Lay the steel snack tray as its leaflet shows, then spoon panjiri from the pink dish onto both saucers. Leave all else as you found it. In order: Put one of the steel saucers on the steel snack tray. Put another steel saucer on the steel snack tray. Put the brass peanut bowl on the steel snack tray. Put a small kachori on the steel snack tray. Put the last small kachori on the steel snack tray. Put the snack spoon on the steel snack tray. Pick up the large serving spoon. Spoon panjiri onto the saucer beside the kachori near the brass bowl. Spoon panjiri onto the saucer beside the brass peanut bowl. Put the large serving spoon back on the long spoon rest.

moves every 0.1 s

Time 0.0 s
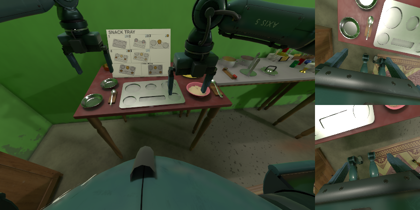C546 R525560323501600500599499510110e597515303 L439553346500600499600500510110e396508285

hold
R500498500 L500498500
R500493500e500493500 L500493500e500493500
R500486500e500485500 L500486500e500485500
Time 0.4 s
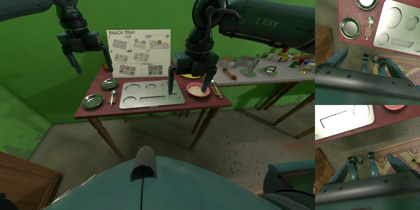C546 R525560323501600499599499510110e597516302 L439552346500600499600500510110e396509285

R500479500e500480500 L500479500e500480500
R500475500e499478500 L500475500e501478500
R500475500e499478500 L500475500e501478500
R500479500e500479500 L500478500e500480500
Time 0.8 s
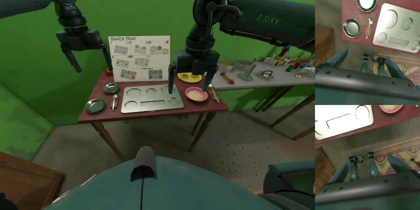C546 R525558323501600499599499510110e597516302 L439551346500600499600500510110e397508285

R500480500e500479500 L500480500e500479500
R500480500e500480500 L500481500e500480500
R500480500e500480500 L500480500e500480500
R500479500e500479500 L500479500e500480500
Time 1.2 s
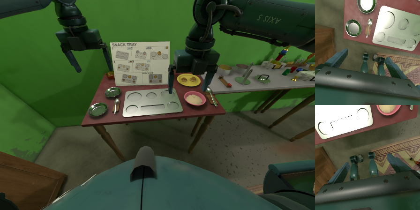C546 R525558323501600500599499510110e597514302 L439551346500600499600500510110e397507285

R500481500e500480500 L500481500e500480500
R500480500e500480500 L500481500e500480500
R500481500e500480500 L500480500e500480500
R500481500e500480500 L500481500e500480500
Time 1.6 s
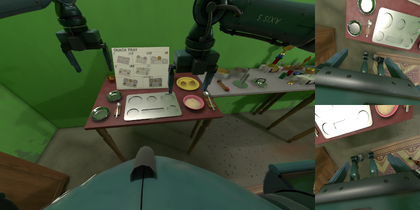C546 R525558323501600499599499510110e597515302 L439551346500600499600500510110e397508285

R500485500e501483501 L500485500e499482500
R500492500e501489501 L500492500e499488500
hold
hold
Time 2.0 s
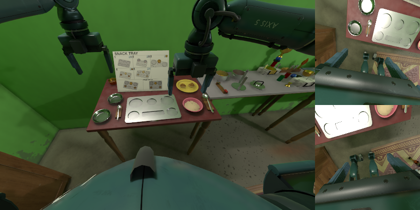C546 R525560323501600500599499510110e597515303 L439553346500600499600500510110e396508285

hold
hold
R500499500
B503501500
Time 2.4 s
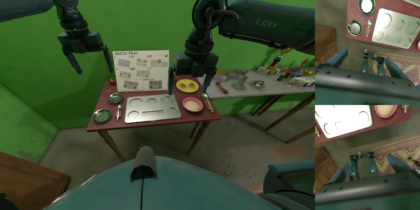C546 R525560323501600500599499510110e597515303 L439552346500600499600500510110e396508285

B511503498
B523505496
B536508495
B546510494
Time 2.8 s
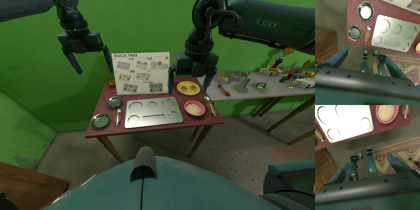C546 R525560323500600500599500510110e598515301 L439552346500600499600500510110e397508282

B554512492
B560513491
B562514491
B562514491
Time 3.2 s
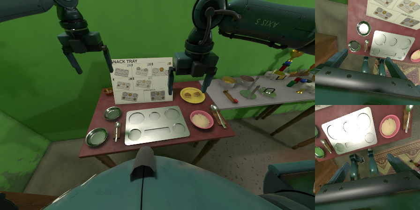C546 R525560323501600500599499510110e598515299 L439552346500600499600500510110e397508281

B559513491
B553512492
B547511493
B537508494
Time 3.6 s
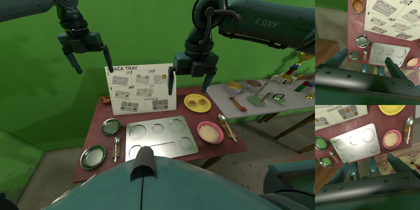C546 R525560323501600499599499510110e598515300 L439553346500600499600500510110e397508282

B525506496
B513503498
hold
hold
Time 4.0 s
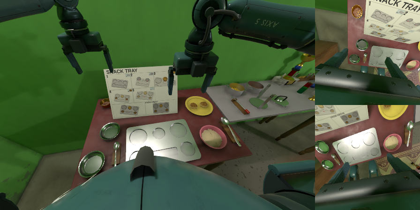C546 R525560323501600499599499510110e597515303 L439553346500600499600500510110e396508285

hold
hold
hold
hold
hold
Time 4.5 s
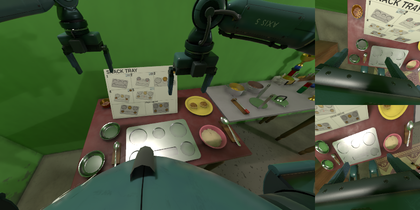C546 R525560323501600500599499510110e597515303 L439552346500600499600500510110e396508285

R507506507500505500460 L496510491500500498460
R515514515500512500460 L491521482501499495460
R523521523500518500460 L487529475501499493460
R529526529500522500467 L485533470501499491460
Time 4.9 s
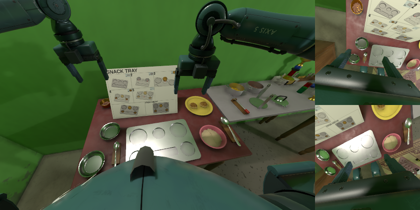C546 R531565329501600499600499494090e601518301 L436560339506600500599494511088e387513279

R533529532500524500500 L485535468501499491460
R534530533500526500500 L485536468501499491460
R533530533501526500500 L485536469501499491460e473522462
R534530533501525500500 L484536468501499491460e477520460
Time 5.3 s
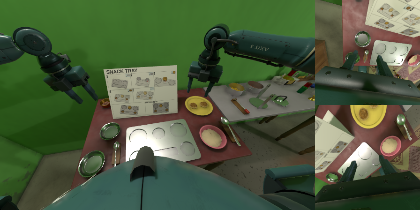C546 R545578343500600499591499458066e606525298 L429576325520598503597480512052e374523263

R534529534500525500500 L484536468501499491500
R533529534500525500500 L484535468501499491500
R533530533501525500500 L484535468501499491500
R533529533501526500500 L484535468501499492500
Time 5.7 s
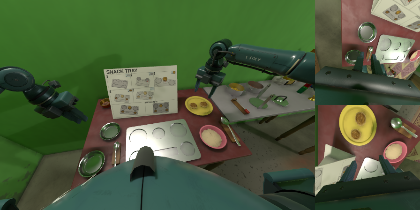C546 R560591357500600499569499427066e607531299 L423591311533594505593466513021e366533244

R533529534501526500500e493509506 L484535468501499492500
R533530534501525500500 L484535469501499491500
R532528533501524500500 L485535469501499491500
R531527531501524500500 L484536468501499491500
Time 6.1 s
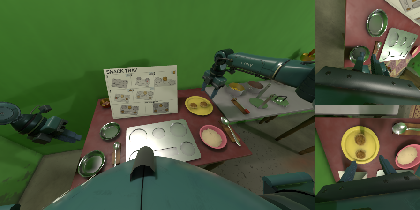C546 R575604371500600499536499407066e602536303 L416606298545589507588454514021e365538225

R524522526501519500500 L484535468501499491500
R517516519501514500500 L484534469501499492500
R508508511501508500500 L487529473501499493500
L490522478501499495500
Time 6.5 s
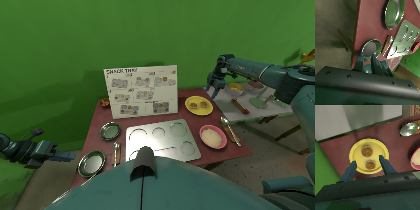C546 R583611379500600500515500401066e596541307 L409620285556582510581443515021e366539214

L494513488501499497500
hold
hold
L500500500
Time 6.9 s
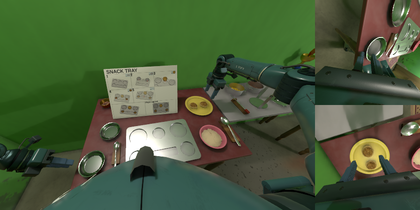C546 R583611380500600500515500401066e596541307 L408624282558581511579441515021e366539212

R500500500
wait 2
L506507501
L511514501
L514518502
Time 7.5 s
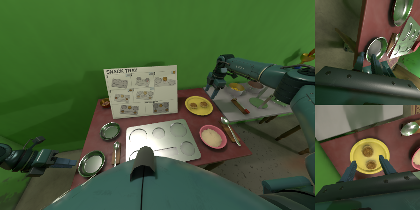C546 R583611380500600500515500401066e596541307 L410627282558581511579441515021e366539215

L513517502
L509512501
L505506501
hold
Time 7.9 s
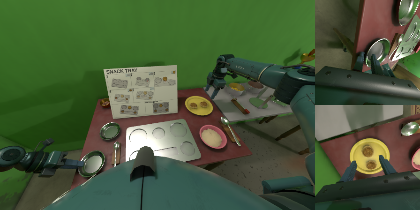C546 R583611380500600500515500401066e596541307 L414632283558581511579441515021e365540221

L500501500
L500500500500500500479
L500500500
hold
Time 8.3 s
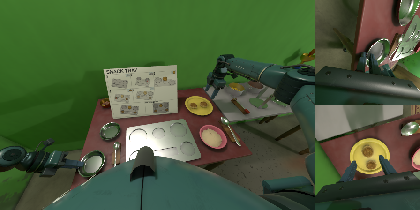C546 R583611380500600500515500401066e596541307 L414632283558581511579441515012e365540221

hold
hold
hold
L501487500
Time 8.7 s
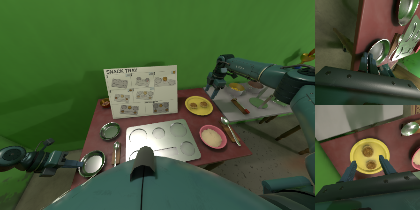C546 R583611380500600500515500401066e596541307 L414632283558581511579441515004e365540221

L504474502
L516471507
L530476513
L542484518
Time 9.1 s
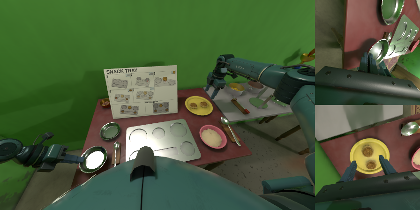C546 R583611380500600500515500401066e596541307 L421621286557581511580441515004e365539219

L549491521
L551494522500500499500
L552495522
L552497522
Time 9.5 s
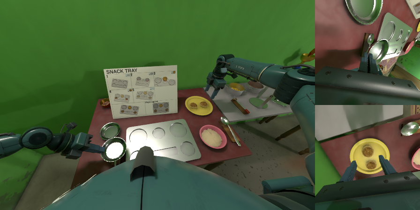C546 R583611380500600500515500401066e596541307 L443618295558581510580441515004e365541239

L552499522
L551499523e518504558
L551499523e524505557
L551500522e528507553
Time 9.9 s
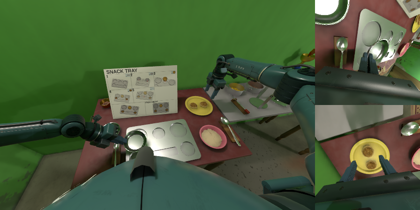C546 R583611380500600500515500401066e596541307 L465618304558581510580441515004e373544264

L552500522e532508550
L551500523e536508546
L551501523e539508542
L551504523e543510538
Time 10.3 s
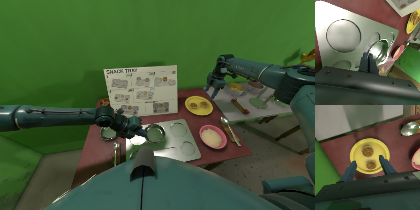C546 R583611380500600500515500401066e596541307 L488618314558581510580441515004e389547285

L550506522e544509533
L550507523501499499500e547510529
L548508522
L541507519
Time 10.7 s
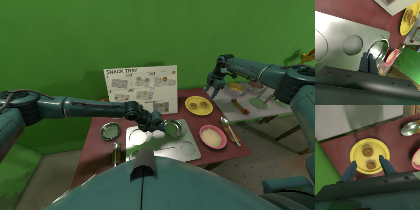C546 R583612380500600500515500401066e596541307 L510621323558581511579441515004e409552298

L533506516
L518504510
hold
hold
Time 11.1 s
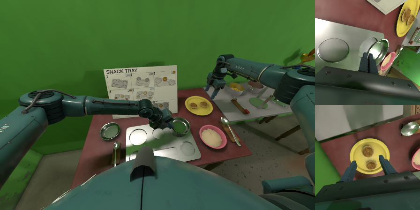C546 R583612380500600500515500401066e596541307 L520623327558581511579441515004e419555301

hold
hold
hold
hold
L499507499
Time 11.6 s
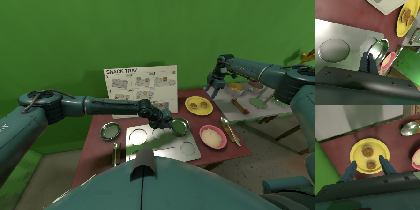C546 R583611380500600500515500401066e596541307 L519623327558580511579441515004e418555301

L499514498500500501500
L499517498
L499514499
L499510500
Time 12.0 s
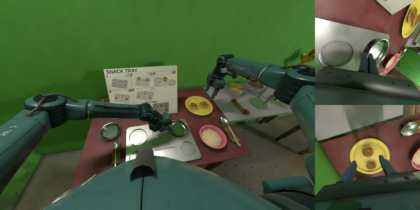C546 R583612380500600500515500401066e596541307 L519629326558581511580441515004e419558300

L500505500500501500512
hold
hold
hold
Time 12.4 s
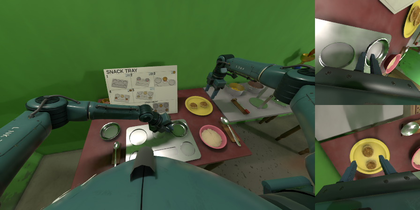C546 R583611380500600500515500401066e596541307 L519630326558581510580441515016e419559300

hold
hold
L493490499e492490500
L483481498500500500505e482484498
L471480498e471484493
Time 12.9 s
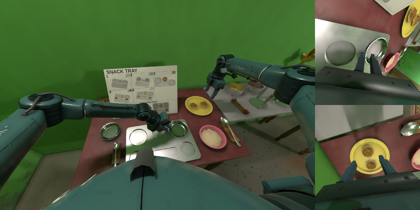C546 R583612380500600500515500401066e596541307 L515627326558581511580441515016e416556300

L462484497e464485488
L453487498
L449490498
L446492498
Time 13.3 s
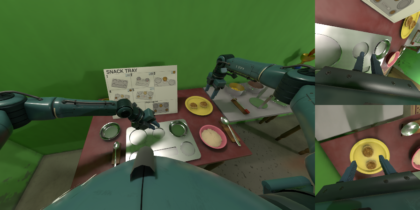C546 R583611380500600500515500401066e596541307 L496620325558581511580441515021e399550292

L446494498
L445497498e463492467
L445500498e468493467
L445500498
